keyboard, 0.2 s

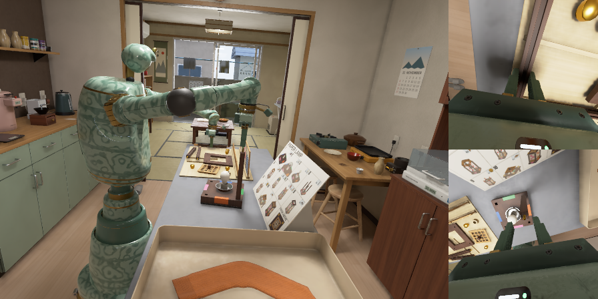R 98 274 991, -2 100 1, -11 0 -99, 40. L -54 531 1774, 0 100 -1, 2 -1 -100, 19. Base. Camera 1405, 2 30 95, 100 -7 0

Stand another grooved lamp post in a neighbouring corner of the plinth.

R> a7 r7 w26 i2 q1 L> d1 r16 s10 k2 e3 x10
